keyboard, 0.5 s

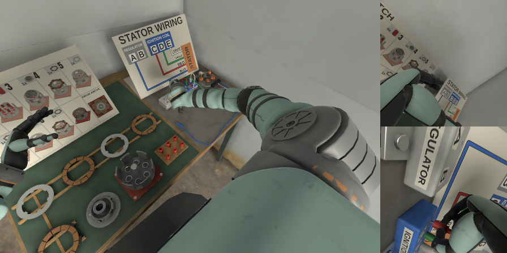R -11 583 647, 53 44 72, -81 1 59, 1, tips 15 29 90, 15 47 92, 5 38 53. L -320 348 233, 78 -17 60, 60 -10 -80, 81, tips 13 10 103, 18 -89 104, 3 -89 105. Base. Camera 634, 4 83 56, 100 -5 0

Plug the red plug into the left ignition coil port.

R> d1 f7 s1 x1 thumb 0 1 0
